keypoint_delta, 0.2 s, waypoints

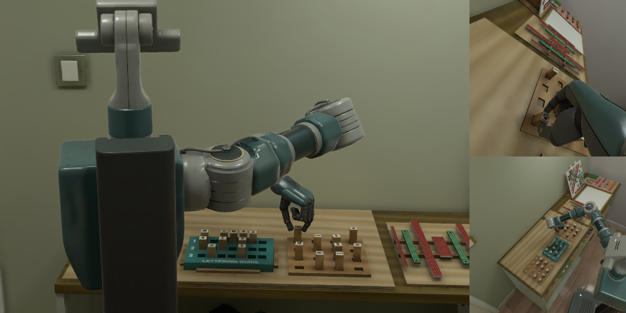R 160 771 1810, 1 100 0, 98 -1 -17, 9, tips 15 29 124, 15 63 126, 7 43 74, -10 40 66, -21 39 60. Base. Camera 830, 0 31 95, 100 0 0

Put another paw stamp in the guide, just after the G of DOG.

R500508500505500499495500501t500504500i500495500m500500500r500500499l500500500 B500500500
